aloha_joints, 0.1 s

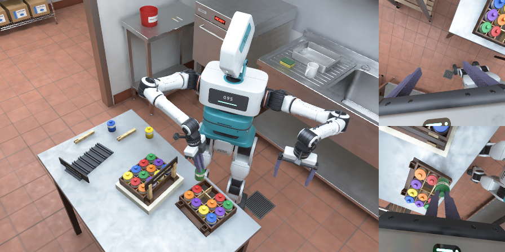R joints 111 26 -107 96 -67 68 -17, 465 -30 173, 3 25 -97, -99 14 1, 17. L joints 116 66 -96 98 103 -106 32, 432 378 249, 0 0 -100, -1 -100 0, 128. Torso joints 398. Base. Camera 1437 205 1406, -69 -22 -69, -33 94 4
[2.016, 1.159, -1.677, 1.709, 1.792, -1.843, 0.563, 1.00, 1.943, 0.450, -1.860, 1.675, -1.164, 1.182, -0.299, 0.13, 0.398, 0.000, 0.000, 0.000]

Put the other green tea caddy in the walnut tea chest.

[2.016, 1.159, -1.676, 1.709, 1.793, -1.843, 0.563, 1.00, 1.912, 0.304, -1.852, 1.445, -1.149, 1.200, -0.304, 0.00, 0.398, 0.000, 0.000, 0.000]
